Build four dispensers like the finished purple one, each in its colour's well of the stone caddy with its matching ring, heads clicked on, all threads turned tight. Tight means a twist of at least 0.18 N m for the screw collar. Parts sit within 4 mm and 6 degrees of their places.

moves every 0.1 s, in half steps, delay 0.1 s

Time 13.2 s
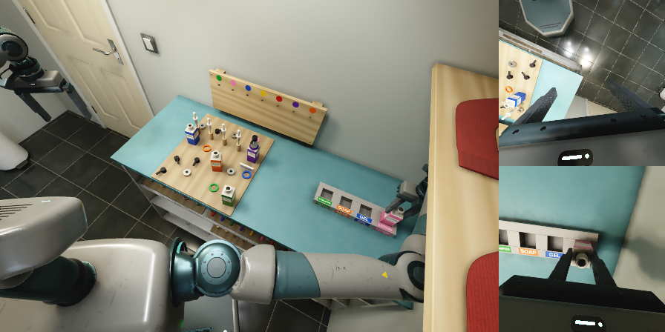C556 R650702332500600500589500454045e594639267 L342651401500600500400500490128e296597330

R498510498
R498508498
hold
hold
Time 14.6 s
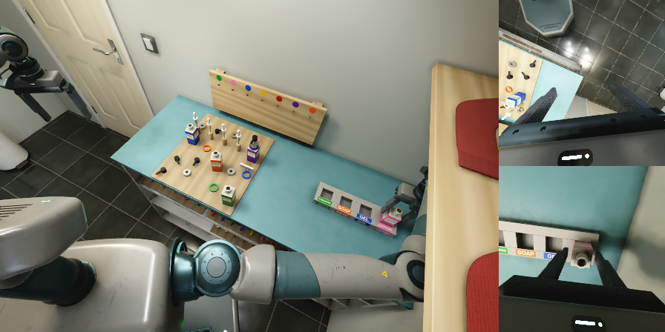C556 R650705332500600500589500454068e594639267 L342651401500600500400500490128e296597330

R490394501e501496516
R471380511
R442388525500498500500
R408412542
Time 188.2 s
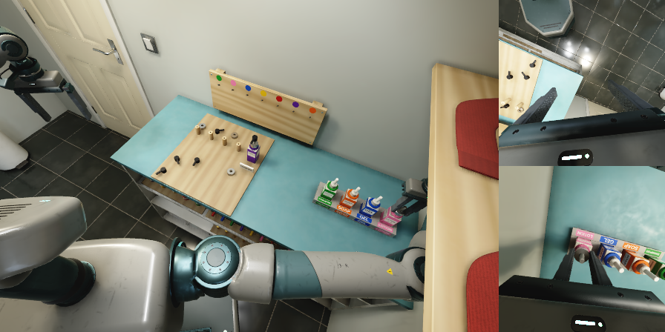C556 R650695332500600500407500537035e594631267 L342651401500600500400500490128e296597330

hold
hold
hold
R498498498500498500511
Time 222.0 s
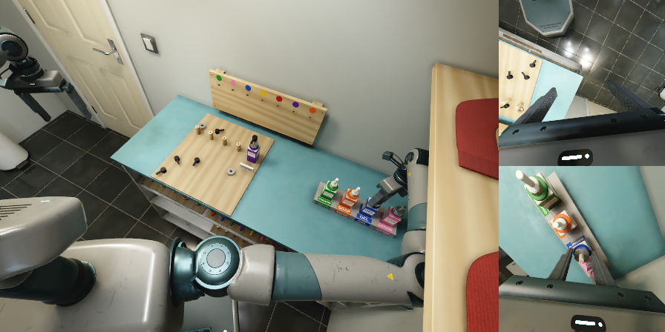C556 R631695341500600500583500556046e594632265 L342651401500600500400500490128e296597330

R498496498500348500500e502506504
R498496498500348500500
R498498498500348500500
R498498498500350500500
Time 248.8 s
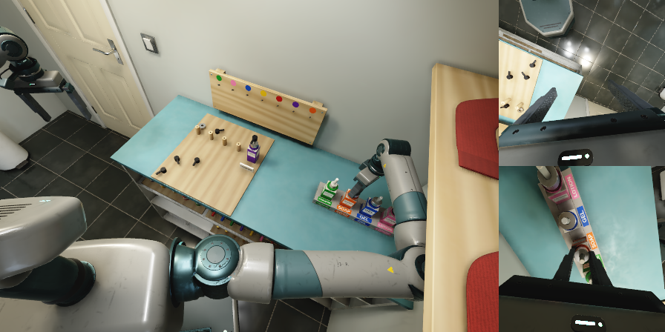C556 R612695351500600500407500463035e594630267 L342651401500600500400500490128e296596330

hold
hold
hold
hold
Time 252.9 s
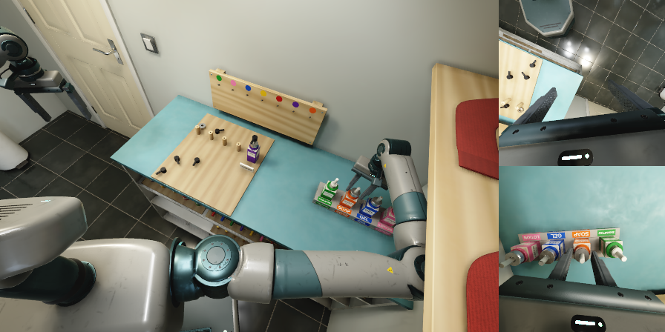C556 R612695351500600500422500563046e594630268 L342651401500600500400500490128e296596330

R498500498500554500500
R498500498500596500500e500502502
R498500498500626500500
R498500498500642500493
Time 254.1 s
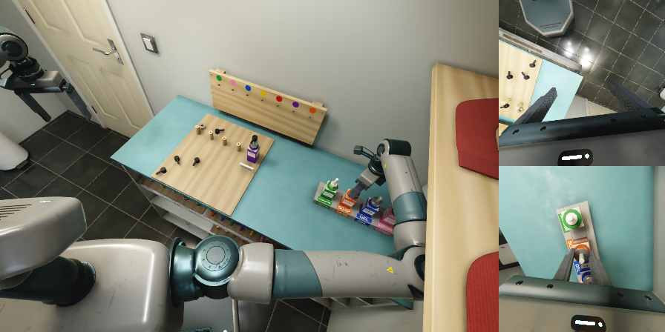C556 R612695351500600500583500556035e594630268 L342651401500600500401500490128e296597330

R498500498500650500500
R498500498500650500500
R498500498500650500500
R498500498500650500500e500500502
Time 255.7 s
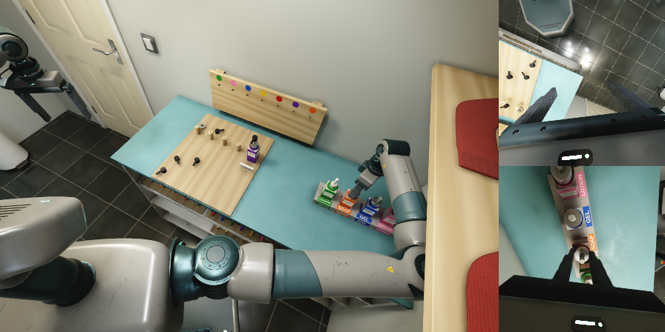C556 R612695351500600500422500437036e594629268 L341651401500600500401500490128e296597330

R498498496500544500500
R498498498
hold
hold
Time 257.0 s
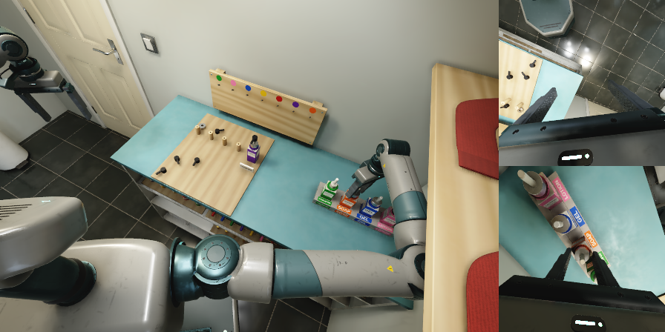C556 R612695351500600499408500462052e594629268 L342651401500600500400500490128e296597330

R453400526500490500500
R421400547498478498500
R392416567496468498500
R370444581494456497500
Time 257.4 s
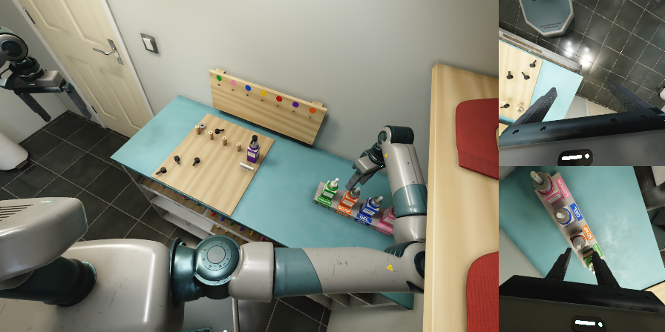C556 R606682355500600500410500457052e594629272 L342651401500600500401500490128e296597330

R357468590494446495500
R353486591494440495500
R351494593494438495500e474516634 Le502498502
R351498593494436495500
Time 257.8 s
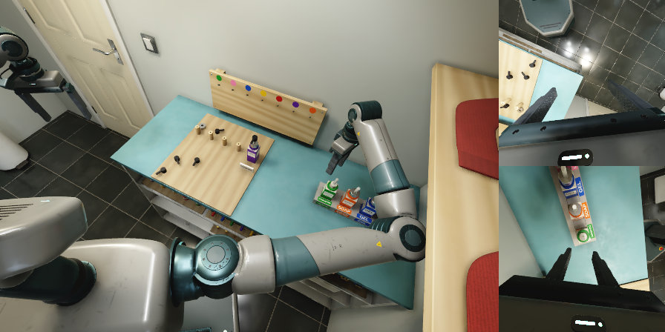C556 R582675371503600497427500431052e592633295 L342651401500600500400500490128e296596330

R351498595497436494500
R351500595497436494500
R351502595497436494500e437498641 Le504502504
R351502595499436494500e430476634
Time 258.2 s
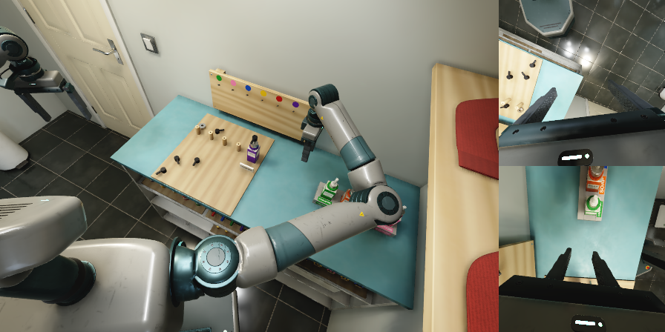C556 R562675384508600496452500412052e587634312 L342651401500600500400500490128e296596330

R351500595499436494500e424456628 Le502506504
R351498595501436494500e417446623
R351498595501436492500e407448620
R351498597501436492500e397450617
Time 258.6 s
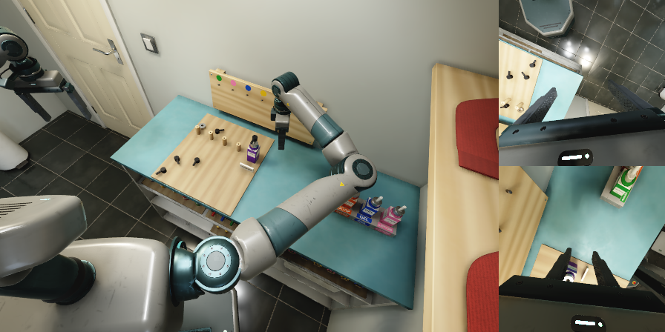C556 R535676402513599498491499400052e572627338 L342651401500600500400500490128e295596330

R352500599503436492500e389458613
R352500599503436492500e382470608
R351500599505436494500e376480601
R351500599505436494500
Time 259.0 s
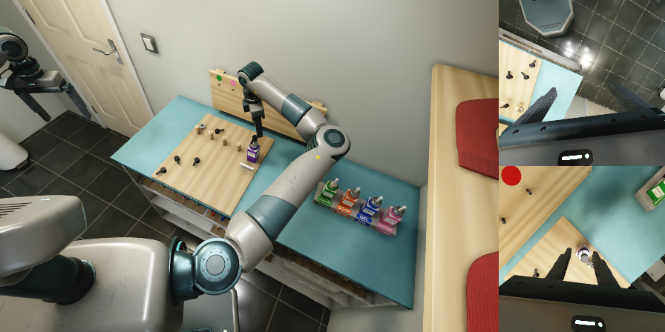C556 R514676417517599503522499402052e558622351 L341651401500600500400500490128e295597330

R349502599507436495500
R351504599507436495500
R349510599507436495500
R351520599507436495500
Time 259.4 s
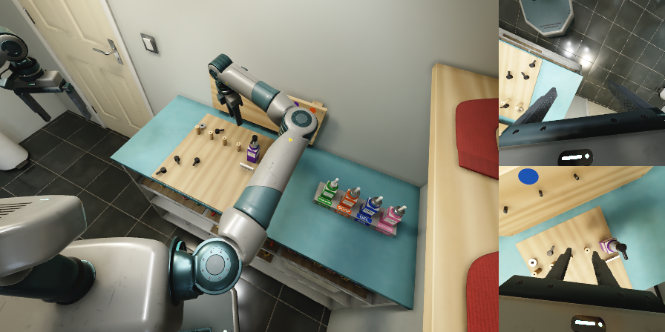C556 R487677435518598512558499419052e532620368 L341651401500600500400500490128e295597330

R353536597509436495500
R359554594508436497500
R366576588508438497500
R383598576508446499500
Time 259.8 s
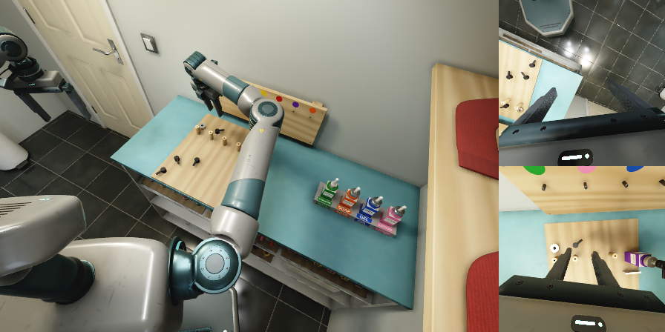C556 R466682449516597519581499441052e515622375 L341651401500600500400500490128e295597330

R406620562508456499500
R434626544506468501500
R459620528504478500500
R481600514
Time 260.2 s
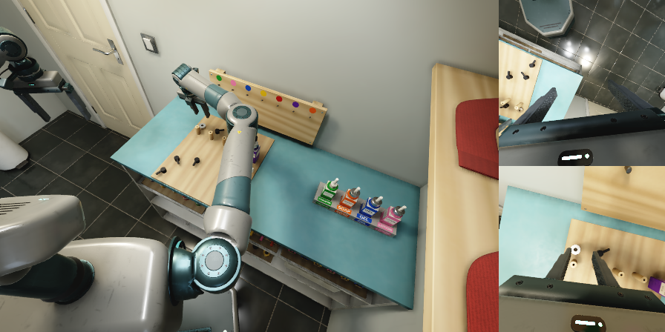C556 R449699460511596526593499464052e499632379 L341651401500600500400500490128e295597330

R493574505
R498546500
hold
hold
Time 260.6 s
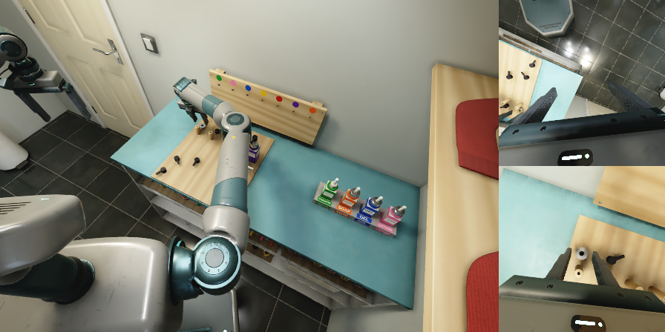C556 R446713463509596527595499469052e495640379 L341651401500600500400500490128e295597329

hold
hold
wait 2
R504498496
R506498497
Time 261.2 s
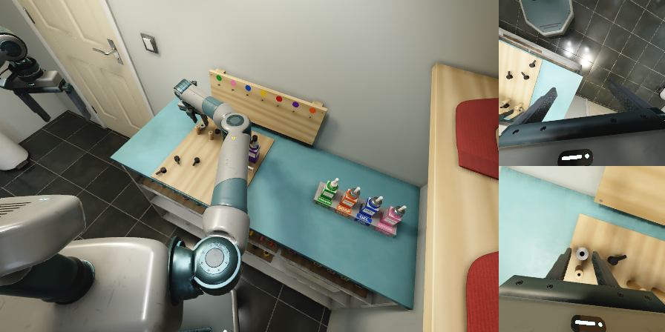C556 R446714463509596527595500469052e495641379 L341651401500600500400500490128e295597329

hold
hold
hold
R504514496
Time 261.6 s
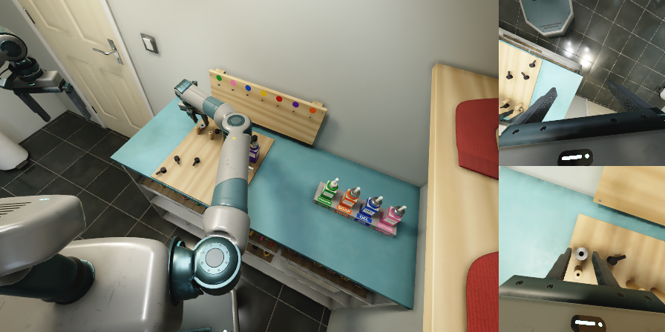C556 R446714463509596527595500469052e495641379 L341651401500600500400500490128e295597330

R504528496
R504536496
R504536496
R502524496
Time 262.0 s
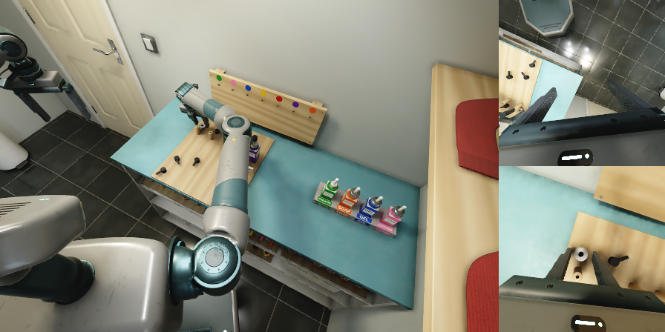C556 R447719462509596527595500469052e495644379 L341651401500600500400500490128e295597330

R502512496502498500500
hold
hold
R502498498500500500500
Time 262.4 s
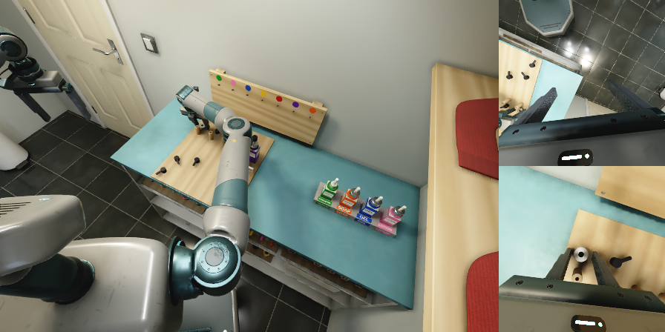C556 R447721462509596528595500470052e496645379 L341651401500600500400500490128e295597330

hold
hold
R500498496500500500478
hold
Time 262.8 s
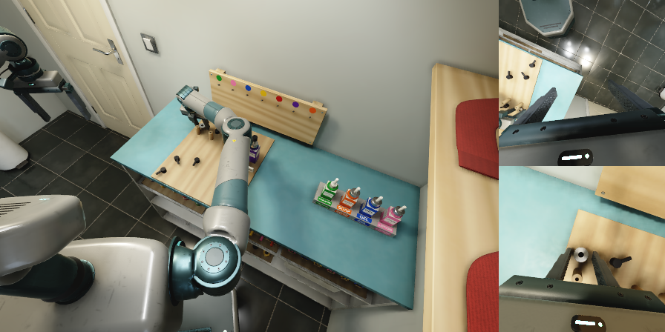C556 R447721462509596528595500470049e496645379 L341651401500600500400500490128e295597330

hold
R502498498
R502492498500500500493
R504470498500500500504
R504438496500498500500
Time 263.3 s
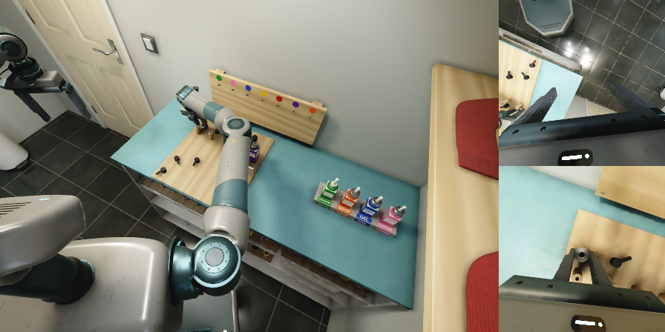C556 R447720462509596528595499470035e496645379 L341651401500600500400500490128e295597330

R515398489500492502500
R526366480500482502500
R547354466500470502500
R569354452500458500500e613424476
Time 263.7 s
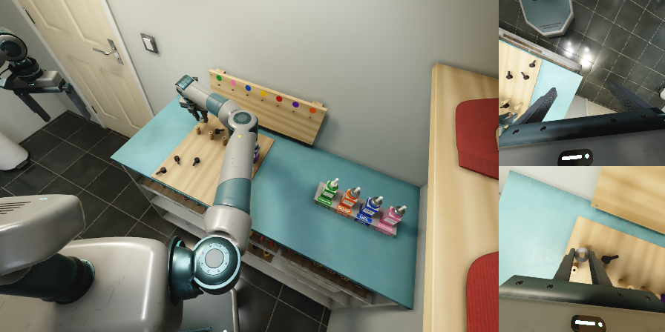C556 R449704461507596529597500475035e500637379 L341651401500600500400500490128e295597329

R590372436498448500500e636432462
R607390425498440500500
R620414414498438500500
R631432407498436500500
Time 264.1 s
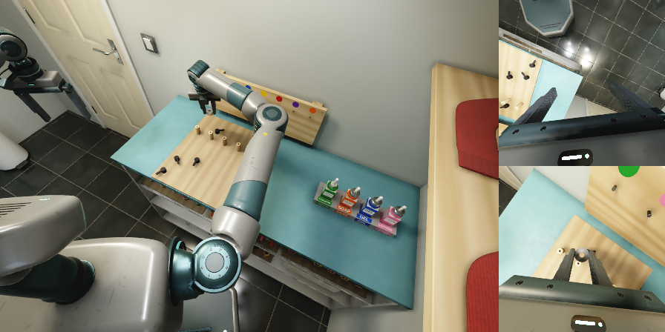C556 R465683450498595530600500508035e529624370 L341651401500600500400500490128e295597330

R637452402498436500500
R640466398498434500500
R642480396498434500500
R642486396498436500500
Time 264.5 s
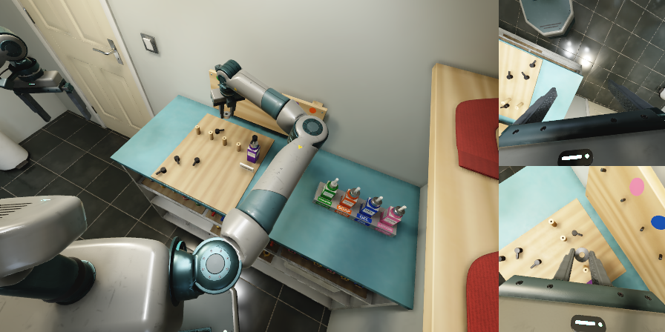C556 R484676437489595528592499538035e548624360 L341651401500600500400500490128e295597330

R644492397498436500500
R644496397498436500500
R644498397498434500500
R644496395498434500500e583512385
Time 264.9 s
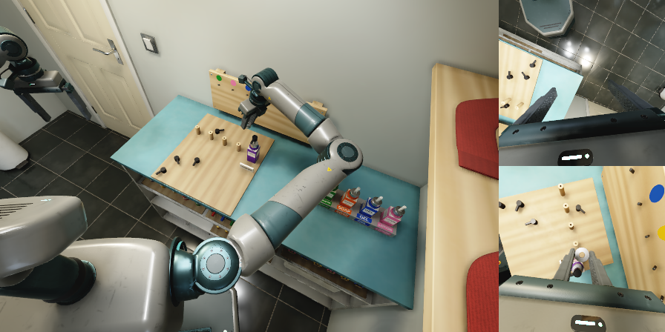C556 R510675418479596521570499572035e573628336 L341651401500600500400500490128e295597330

R642496394498436500500
R642494394498436500500
R642496394498436500500
R642494394500436500500
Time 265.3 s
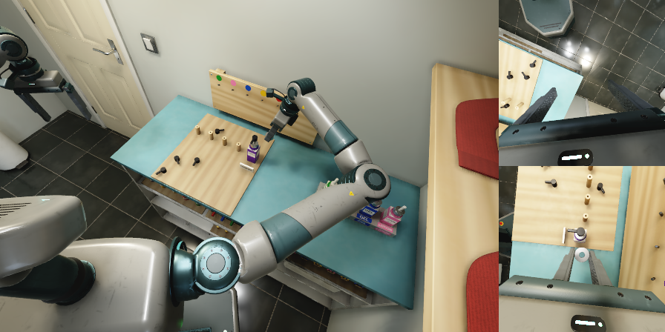C556 R534675402473596512540500592035e584630317 L342651401500600500400500490128e295596330

R644494395500436500500
R644496395500434500500
R644494395498434500500
R644494395498436498500
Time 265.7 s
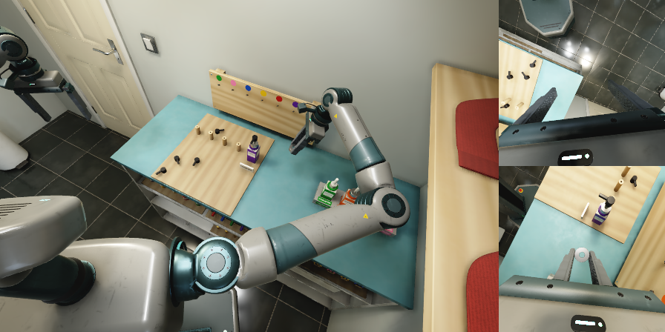C556 R554674388470595503510500600035e589631305 L342651401500600500400500490128e295596330

R644494397498440498500
R644496397500444498500
R635504402500456498500
R623514411498468498500
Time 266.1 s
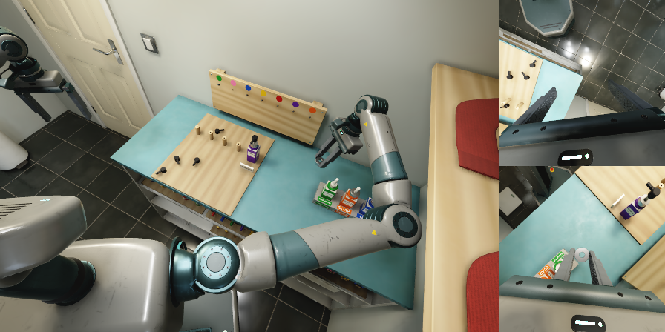C556 R578674371471595494477499597035e592632294 L342651401500600500400500490128e295596330

R592534432498480498500
R562550455498488498500
R534552475
R515544489
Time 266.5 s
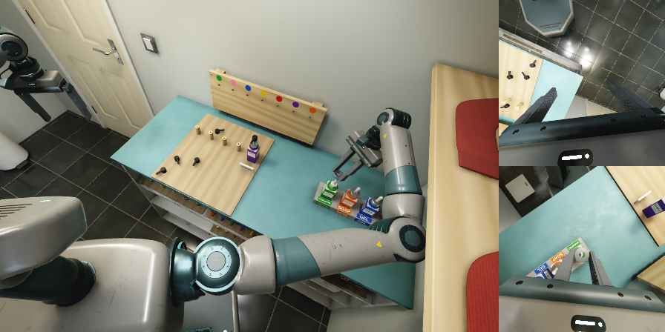C556 R592680361472595490466500594035e593633287 L342651401500600500400500490128e295597330

R505526494
hold
hold
hold
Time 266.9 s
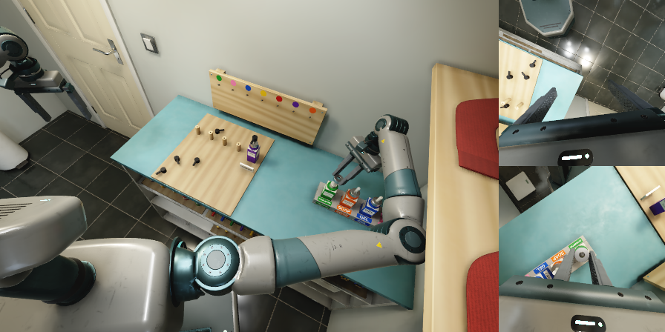C556 R594684360473596489466501594035e594633285 L342651401500600500400500490128e295597330

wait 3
R494496499
hold
R494496499
hold
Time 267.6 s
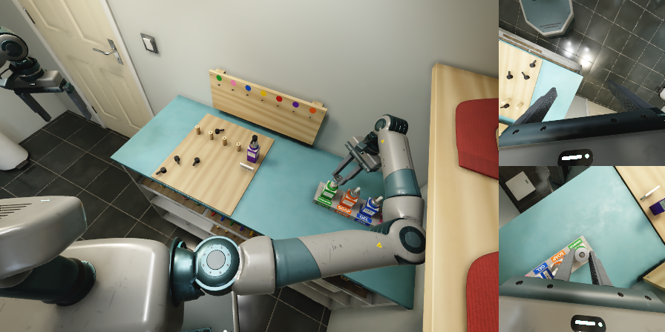C556 R593684360473596489466501594035e594633285 L342651401500600500400500490128e295597330

hold
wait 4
R498500498
R496504496
R496508496
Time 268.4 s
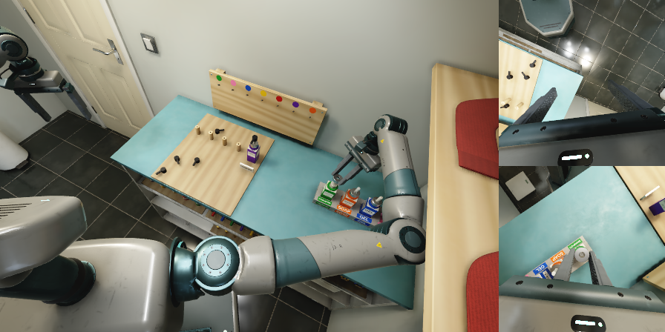C556 R593685361473596489466501594035e594633285 L342651401500600500400500490128e295597330

R498512496
R498512498
R498512498
R498510498500500502500
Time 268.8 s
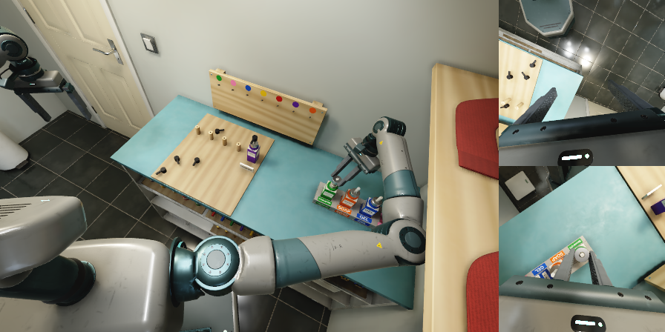C556 R593687360473596489466501594035e594633285 L342651401500600500400500490128e295597330

R498510498497500510500
R500508498497500516500
R502508498494500518500
R502508498494500520500
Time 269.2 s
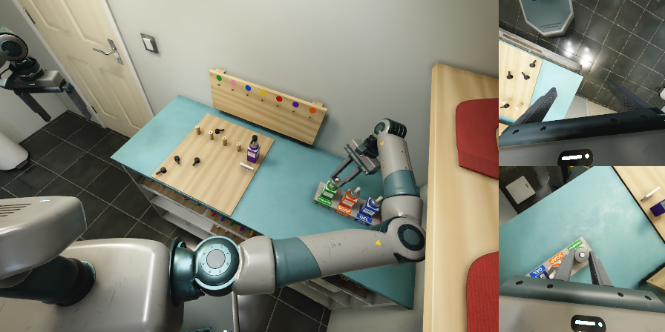C556 R593689360467594488465500594035e593633286 L342651401500600500400500490128e295597330

R500508498492500519500
R500508498
R498508498497500508500
R496506498
